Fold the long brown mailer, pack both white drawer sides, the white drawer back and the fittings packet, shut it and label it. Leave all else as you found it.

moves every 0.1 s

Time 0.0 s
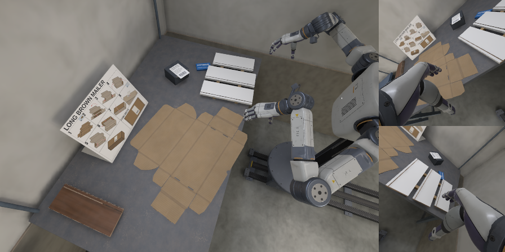C560 R631686476500600500407500536096t515488623i521606624m504606625r487607622l472604602e708671521 L583697377500600500593500464096t515512623i521394624m504394625r487393622l472396602e607677289

hold
R500497500 L500497500
R500490500e500491500 L500490500e500491500
R500481500e500481500 L500481500e500481500
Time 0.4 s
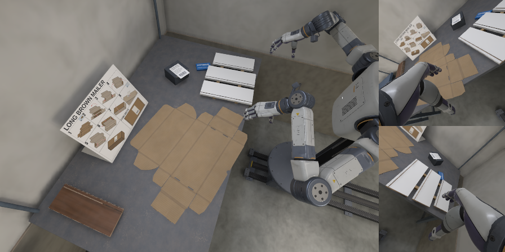C560 R631683476500600500407500536096t515488623i521606624m504606625r487607622l472604602e708669521 L583694377500600500593500464096t515512623i521394624m504394625r487393622l472396602e607676289

R500476500e500476500 L500476500e500476500
R500476500e499476500 L501476500e500476500
R500478500e500477500 L500478500e500477500
R500485500e501482500 L500485500e501482499
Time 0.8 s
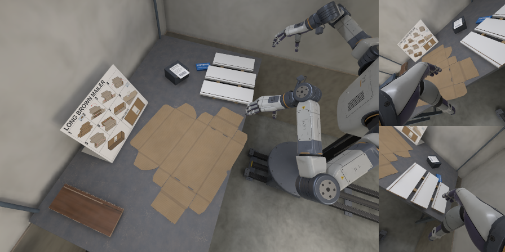C560 R631673476500600500407500536096t515488623i521606624m504606625r487607622l472604602e708659521 L583684377500600500593500464096t515512623i521394624m504394625r487393622l472396602e607666289

R500493500 L500493500
hold
hold
hold
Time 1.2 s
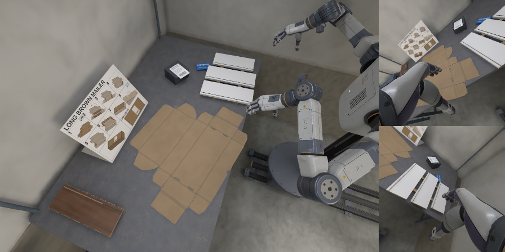C560 R631673476500600500407500536096t515488623i521606624m504606625r487607622l472604602e708657521 L583684377500600500593500464096t515512623i521394624m504394625r487393622l472396602e607664289

hold
B501500501
B505500509
L499500500 B512500524
B520500540
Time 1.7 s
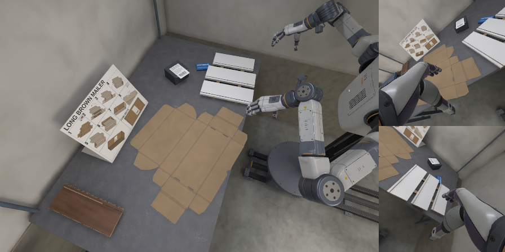C560 R627672474500600500406500533096t515488623i521606624m504606625r487607622l472604602e702657522 L582683374500600500594500467096t515512623i521394624m504394625r487393622l472396602e608664287

B527499554
B533498564
B537497570
B538494573
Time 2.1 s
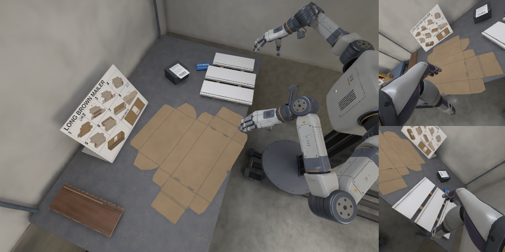C560 R598672461500600500401500516096t515488623i521606624m504606625r487607622l472604602e664657522 L572683354500600500599500484096t515512623i521394624m504394625r487393622l472396602e613664274

B536492571
B532492566
B527492557
B521492545
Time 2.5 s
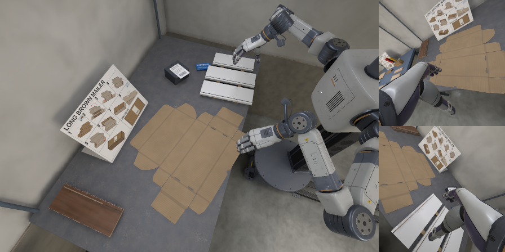C560 R572673445500600500400500497096t515488623i521606624m504606625r487607622l472604602e625657517 L566684335500600500600500503096t515512623i521394624m504394625r487393622l472396602e623664264

B514494529
B506497513
hold
hold
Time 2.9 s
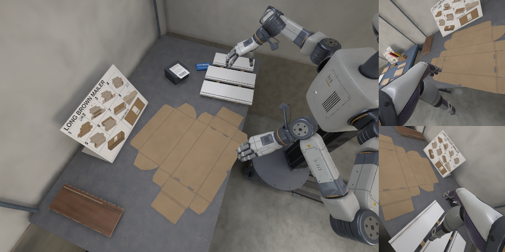C560 R565673440500600500400500491096t515488623i521606624m504606625r487607622l472604602e615657515 L566684330500600500600500509096t515512623i521394624m504394625r487393622l472396602e626664262

hold
hold
hold
hold
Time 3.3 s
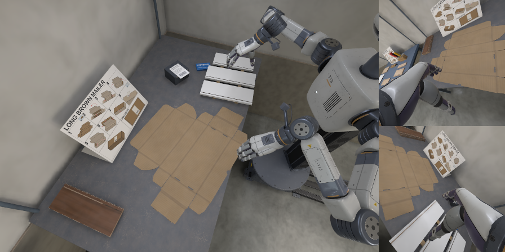C560 R565673440500600500400500491096t515488623i521606624m504606625r487607622l472604602e615657515 L566683330500600500600500509096t515512623i521394624m504394625r487393622l472396602e626664262

hold
hold
hold
hold
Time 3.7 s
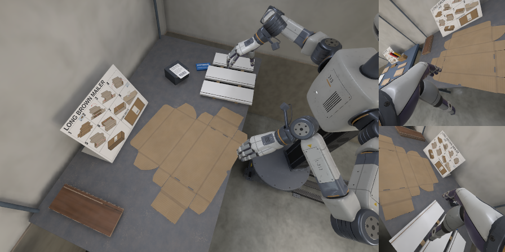C560 R565672440500600500400500491096t515488623i521606624m504606625r487607622l472604602e615657515 L566683330500600500600500509096t515512623i521394624m504394625r487393622l472396602e626664262

R499501500
R497503497500502500500
R491508492499505499500
R484515486498508498500
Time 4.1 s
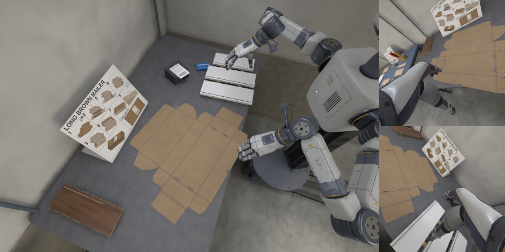C560 R563675438501600499400501496096t515488623i521606624m504606625r487607622l472604602e613658513 L566683330500600500600500509096t515512623i521394624m504394625r487393622l472396602e626664262

R478523481498511497500
R474530474498515497500e469516472
R474536468498517498500e466522464
R475541462498519499500e465525456
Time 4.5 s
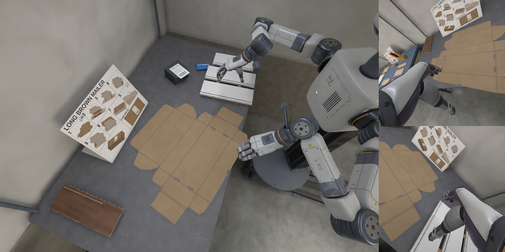C560 R553688426504600495402505517096t515488623i521606624m504606625r487607622l472604602e601664502 L566683330500600500600500509096t515512623i521394624m504394625r487393622l472396602e626664262

R478544459499519500500e469526455
R482545457500519502500e473529452
R488543457500518504500
R493540458499516505500
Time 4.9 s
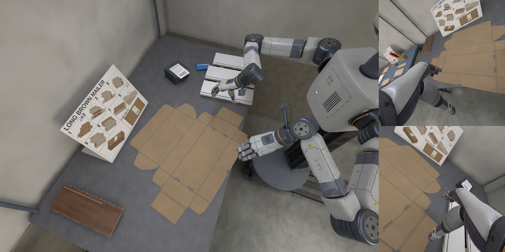C560 R546706409500600494410503543096t515488623i521606624m504606625r487607622l472604602e589675482 L566683330500600500600500509096t515512623i521394624m504394625r487393622l472396602e626664262

R497534462499514506500
R501527468500511506500
R502520476500508505500
R502512485499504503500
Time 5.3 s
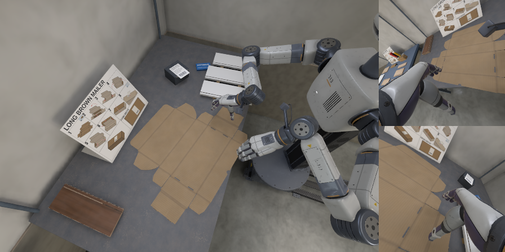C560 R545716396492599494417497556096t515488623i521606624m504606625r487607622l472604602e585683467 L566683330500600500600500509096t515512623i521394624m504394625r487393622l472396602e626664262

R501505493499502501500
hold
hold
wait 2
L499500500500501500500
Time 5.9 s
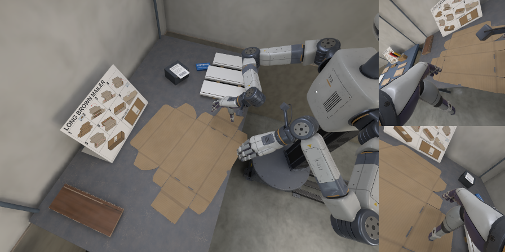C560 R546717395492599493417497556096t515488623i521606624m504606625r487607622l472604602e585684465 L566683330500600500600500509096t515512623i521394624m504394625r487393622l472396602e626664262

L497499500499503500500
L494498500498505499500e495503504
L491498501497507499500e493506505
L488498501497509499500e492505507
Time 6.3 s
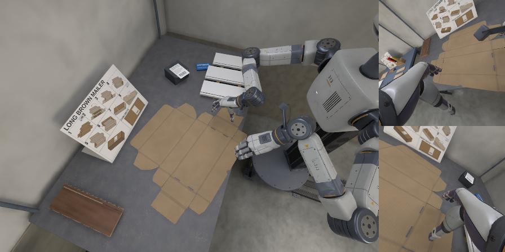C560 R546717395492599493417497556096t515488623i521606624m504606625r487607622l472604602e585684465 L563683330501600497600499500096t515512623i521394624m504394625r487393622l472396602e624665263

L485497501496511499500e492506506
L483497501496514499500e490508509
L480498500495516499500e489510510
L478498500495518500500e488511512
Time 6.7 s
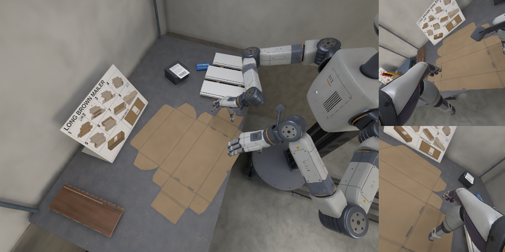C560 R546717395492599493417497556096t515488623i521606624m504606625r487607622l472604602e585684465 L556682330501600490598497480096t515512623i521394624m504394625r487393622l472396602e620668267

L476499499495519500500e488512512
L475500498494521500500e488513513
R500500500 L474502498494522501500e488513514
L473505498495523501500e488516516
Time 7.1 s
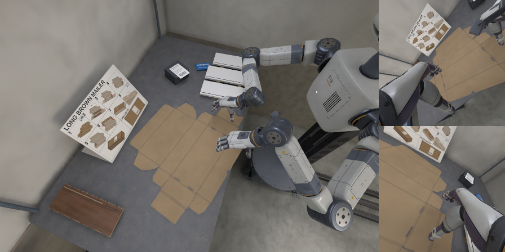C560 R546717395492599493417497556096t515488623i521606624m504606625r487607622l472604602e585684465 L545682329497598483587494452096t515512623i521394624m504394625r487393622l472396602e615673272

L472507497496523502500e489519517
L472510496496523503500e489518518
L473514496496524503500e490518518
L474517496497524504500e491518519
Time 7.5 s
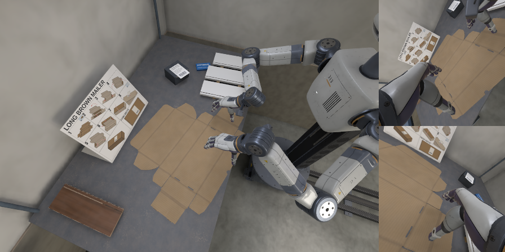C560 R546717395492599493417497556096t515488623i521606624m504606625r487607622l472604602e585684465 L533687328488597480567493426096t515512623i521394624m504394625r487393622l472396602e611681280

L474520497497524505500e492518519
L475522497498522505500e493517519
L478525498499521505500e494518519
L480527499499520506500e495517519
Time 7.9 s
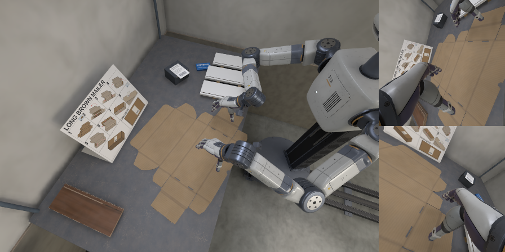C560 R546717395492599493417497556096t515488623i521606624m504606625r487607622l472604602e585684465 L523696327476596484541495409096t515512623i521394624m504394625r487393622l472396602e607688288

L482529501499519506500e496516518
L484528502500518506500e497514517
L487528502501516506500e498514515
L490526503501514506500e499512513
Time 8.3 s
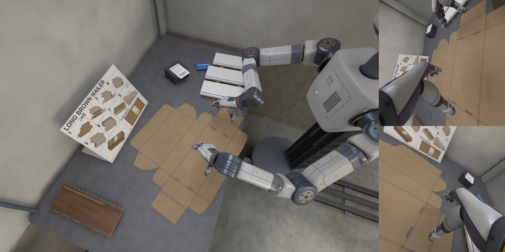C560 R546717395492599493417497556096t515488623i521606624m504606625r487607622l472604602e585684465 L516708328465593492517498402096t515512623i521394624m504394625r487393622l472396602e606694295

L492524503500512505500e500511512
L494520503500510504500e499509512
L495518503501508503500
L497513503501506503500
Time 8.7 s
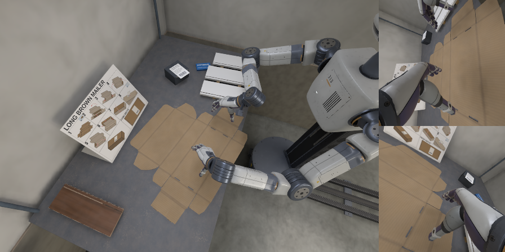C560 R546717396492599493417497556096t515488623i521606624m504606625r487607622l472604602e585684465 L514716329459591499503500400096t515512623i521394624m504394625r487393622l472396602e606698300

L498509502
L499504501500501501500
hold
L500500500
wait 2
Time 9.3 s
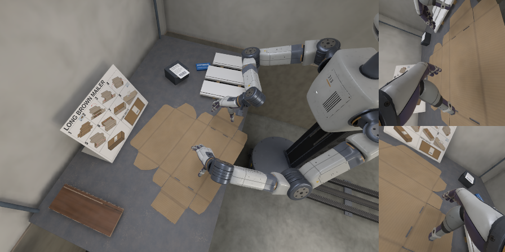C560 R546717395492599493417497556096t515488623i521606624m504606625r487607622l472604602e585684465 L513718330458591499502500400096t515512623i521394624m504394625r487393622l472396602e606699300

R500519500 L501519500
R500539500 L501539500
R500550501 L500551500
R499545500500499501500 L499546500
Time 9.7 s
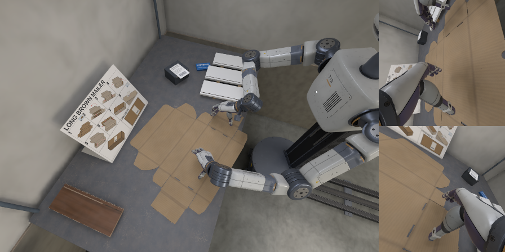C560 R546730395492599493417497556096t515488623i521606624m504606625r487607622l472604602e588691466 L513730330458591499502500400096t515512623i521394624m504394625r487393622l472396602e609703301

R500529500 L500529500
hold
hold
L501500500500501500500
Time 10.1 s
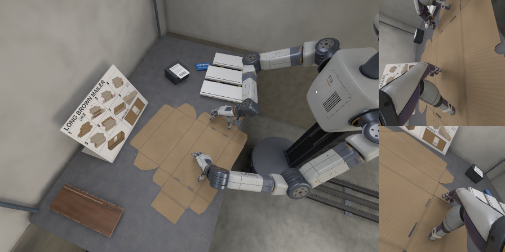C560 R546737395491599493417496556096t515488623i521606624m504606625r487607622l472604602e590694466 L513738330458591499502500400096t515512623i521394624m504394625r487393622l472396602e610705302

R500500500
hold
R500501500 L500500500
R500506500 L500505499
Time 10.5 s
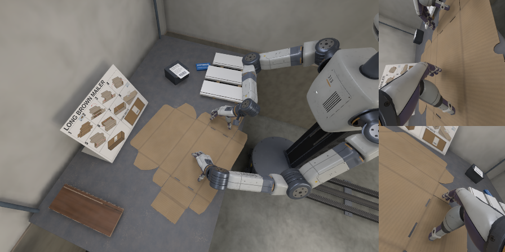C560 R546737395491599493417496556096t515488623i521606624m504606625r487607622l472604602e590694466 L513738330458591500501500400096t515512623i521394624m504394625r487393622l472396602e610705302

R500512500e501502499 L500512499
R500514499e501502499 L500514500
R500511500 L500511500
R501506500 L500506500
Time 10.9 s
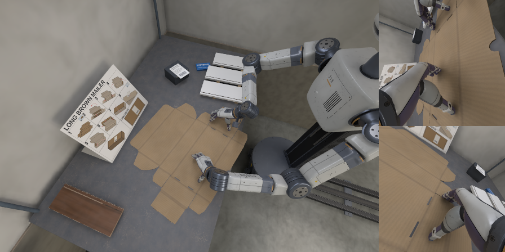C560 R546741395490599493417496556096t515488623i521606624m504607625r487607622l472604602e590695466 L514742329457590500501501400096t515512623i520394624m504394625r487393622l472396602e610706303

hold
R500505502500499499500 L503505501499498499500
R502504504501497499500 L508505501499496499500
R503504507501495499500 L514505502499495499500i503501500
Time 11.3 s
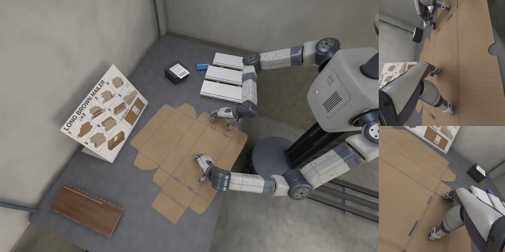C560 R546741396491599493416496553096t517488623i521606624m505607625r487607622l472604602e590695467 L516742330457591499504501400096t514512623i518393624m504394625r487393622l472396602e612708302

R504504509500494499500 L517504502499495499500t502500500
R504504509500494500500t496500500m499499501 L519504502499494499500
R504504509500494500500t496501500 L519504502499494500500i504502501
R503504509500493499500 L520505502499494499500t502500500i504504502
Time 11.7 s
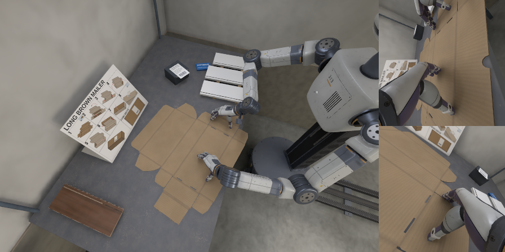C560 R547741399491599492411495546096t517486623i521606624m505607625r487607622l472604602e592694472 L523742331457590495513501401096t514512623i520392623m504394625r487393622l472396602e620714299

R503504510500493499500t495502500 L520504502499493499500i504505502
R503504509500494499500m498499500 L520504503499494499500i504505502
R503505508500494499500 L518505502499494499500
R503505507500495499500 L516505501499495499500t502500500e515510499
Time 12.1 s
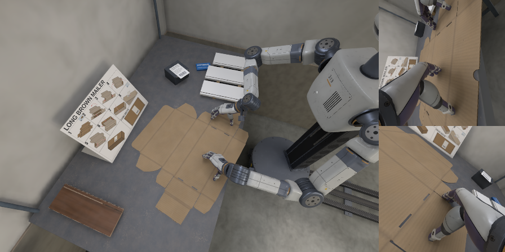C560 R549741402492599491407496538096t515487623i521606624m504607625r487607622l472604602e594693478 L530742331458590492522502403096t515513623i521393624m504394625r487393622l472396602e628719296

R502504506501496499500t497502501 L513505501499496499500i504504501
R501504504 L508505501t502499500
R501503503 L503503500i504505501
R500495502 L501496500i503506502
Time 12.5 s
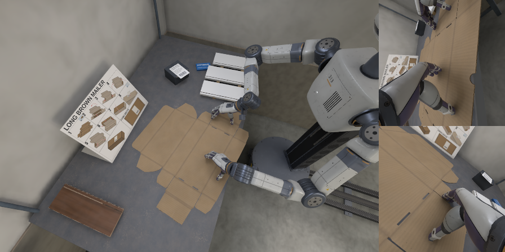C560 R549741403492599491407496535096t515488623i521606624m503607625r487607622l472604602e594692480 L533741332458590491525502403096t516512623i522394623m504394625r487393622l472396602e631721296

R500487502t497502500 L501488500i503507502
R500487501t499501500 L500488500i501507502
Rt502499500m501500500 L500493500t499501500i498499500
L500499500499500499500i497496500
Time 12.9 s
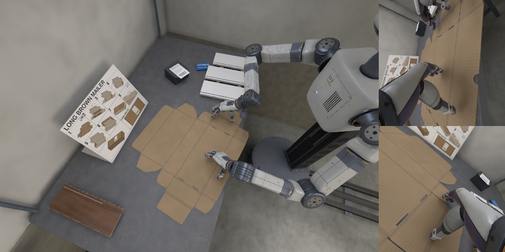C560 R549737403493599492407496535096t513488623i521606624m503606625r487607622l472604602e594691480 L533738332459591490524500403096t516512623i523399625m504394625r487393622l472396602e630720295

Rt502499500m501501500 Li497495499
Li499497499
hold
L501500500
hold
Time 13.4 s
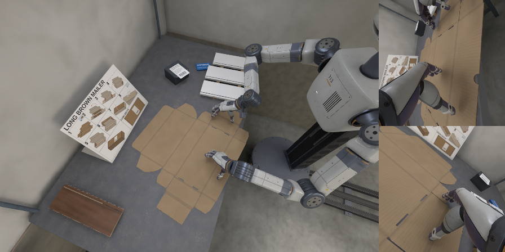C560 R549737403493599492407496535096t515488623i521606624m504607625r487607622l472604602e594691480 L533738332459591489524500403096t515513623i521397625m504394625r487393622l472396602e629720295

hold
hold
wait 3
R480495502502494503500e496489503 L489495483502501505500
R459490505504488505500 L479489467504501510500
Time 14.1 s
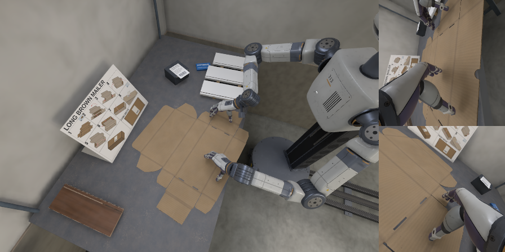C560 R544736404490599493405493530096t515488623i521606624m504607625r487607622l472604602e593690480 L530736327455589491524502403096t515513623i521397625m504394625r487393622l472396602e629720295

R449487507504486506500 L474486458505501512500
R450488507504486507500 L474487459505502512500
R449487508504486508500e495485501 L473489457505502513500
R449488508505486507500e495485500 L474493458504502513500
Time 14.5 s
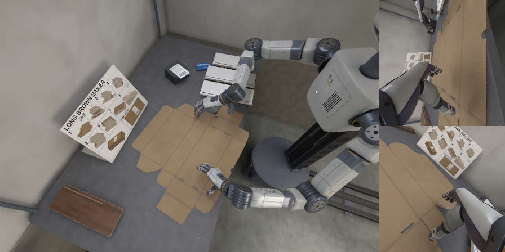C560 R523731407482598497402483510096t515488623i521606624m504607625r487607622l472604602e591683482 L519731310440580499520514403096t515513623i521396625m504394625r487393622l472396602e627716291

R449492510505486507500e496488500 L474499457504501513500
R451498511504487507500e497494498 L475504457504501512500
R459513512502492505500e497501494 L479515464503501507500
R469525510 L483523474
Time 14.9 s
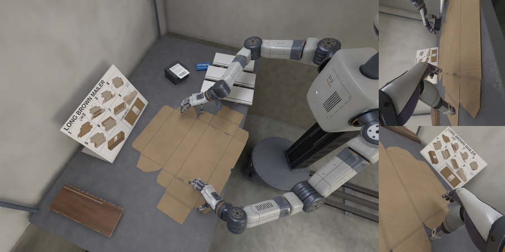C560 R504733411476597499403476494096t515488623i521606624m504607625r487607622l472604602e590680480 L509734294430572504516521404096t515513623i521396625m504394625r487393622l472396602e621710290

R483527506 L490523487
R494518500 L497516497
R498508493 L502508506
R497502488 L505503511
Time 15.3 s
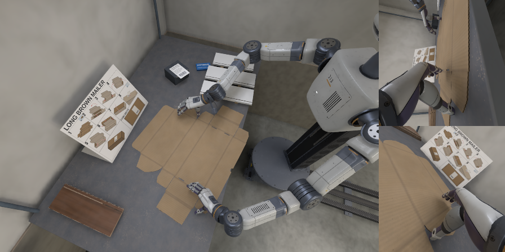C560 R501739410476597498403476494096t514488623i521606624m504607625r487607622l472604602e589683477 L508740294430571504516520403096t514513622i521396625m504394625r487393622l472396602e618708292

R496502489500498500500t501500500 L507502509500499500500
R498502494500497500500t502500500 L510502503500497500500t502499501
R500501497500496500500 L515501500500496500500
R500501498500496501500t504502501 L518501500500496500500
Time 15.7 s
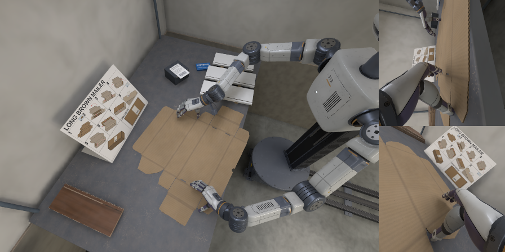C560 R500739408476597498403476490096t513487622i521606624m504607625r487607622l472604602e588683475 L513740295430571500520520404096t513513622i521396625m504394625r487393622l472396602e624714291

R500501497500496501500t505502501 L520501500501495500500t504498501
R500501496500495500500 L521501500501494500500
R500501496500495500500t505503501 L521501501501494500500t504498501
R500501496499495501500 L521501501500495500500t505498501
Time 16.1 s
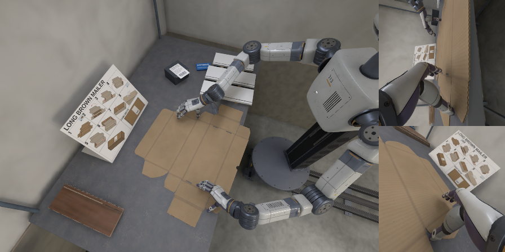C560 R500739407476597496404476483096t514487623i521606624m504607625r487607622l472604602e588683475 L521740295430571495527520406096t513513623i521396625m504394625r487393622l472396602e636720289

R500501497499495501500t505502501 L520501501500495500500t505497501
R501502497500495500500 L518501502501495500500
R500502497500496500500 L516502502501496500500t504497501
R500502497500497500500 L513501501501497500500
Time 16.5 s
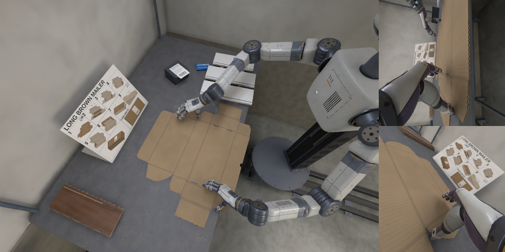C560 R500739406476597494406476476096t514488623i521606624m504607625r487607622l472604602e588682476 L529740295430571491533520408096t514513623i521396625m504394625r487393622l472396602e645724288

L508501500t506497501
R500500499t505501500 L502500500
R501490502 L500490497
R501480505 L500481495t505498500
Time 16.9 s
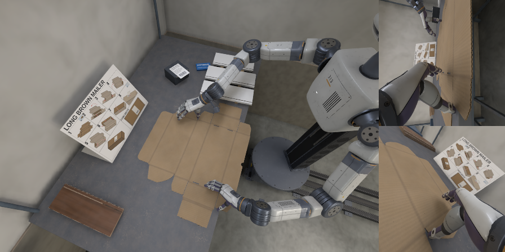C560 R501736406477597494406476475096t518490623i521606624m504607625r487607622l472604602e588682477 L530737295431571490534520408096t518511623i521396625m504394625r487393622l472396602e647724287

R501482505t501499500e500490507 L500482495t502499500
Rt497498500e499492503 Lt497502500
Lt496502500
Rt497500500
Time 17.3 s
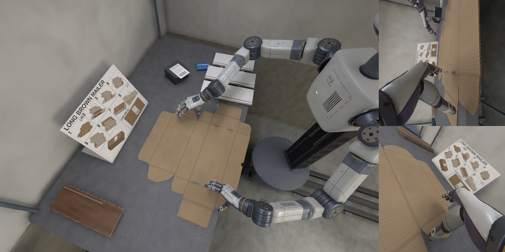C560 R501733407476597494406476476096t516487623i521606624m504607625r487607622l472604602e588679479 L530734294431571491534521408096t516512623i521396625m504394625r487393622l472396602e647723285

R499500500t499500500
Lt499500500
R500492501 L506499503499503498500
R501478503 L515499509497510496500
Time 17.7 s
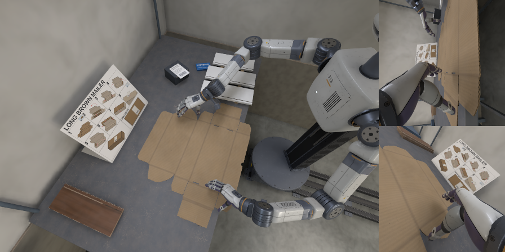C560 R501731407476597494406476476096t515488623i521606624m504607625r487607622l472604602e588678479 L531734295431572492531519407096t515512623i521396625m504394625r487393622l472396602e647723285

R502467505 L522498514495515495500
R503463506 L525498516495517495500
R502472505 L525497516496517495500
R500486502 L524498516496517494500
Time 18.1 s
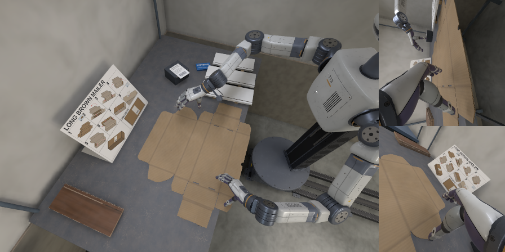C560 R502718409476597494406475476096t515488623i521606624m504607625r487607622l472604602e589672483 L542733302436577503509511401096t515512623i521396625m504394625r487393622l472396602e649720280

L523499516495517494500
L523499516495517494500
L524500517495518494500
R501500500 L523500518496518494500
